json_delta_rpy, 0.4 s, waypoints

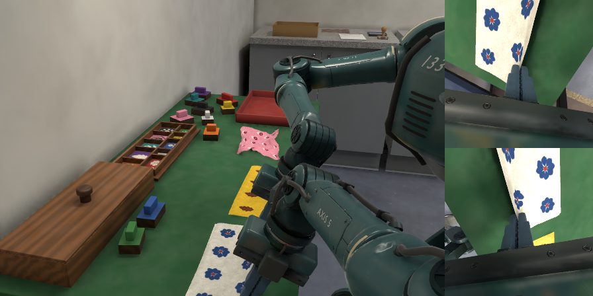R 369 70 25, 39 2 -92, 92 4 39, 2. L 360 249 25, 38 1 -92, -92 -4 -38, 2. Base. Camera 278 750 490, 22 -89 -40, -97 -25 0

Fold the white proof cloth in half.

{"right": {"position": {"x": -9.2, "y": 0.2, "z": -6.5}, "rotation": {"roll": 0.2, "pitch": -0.8, "yaw": 0.0}, "grip": 0.00}, "left": {"position": {"x": -9.2, "y": -0.6, "z": -6.4}, "rotation": {"roll": -0.2, "pitch": -1.1, "yaw": 0.0}, "grip": 0.00}, "base": {"forward": 0.0, "left": -0.2, "turn_left": 0.0}}
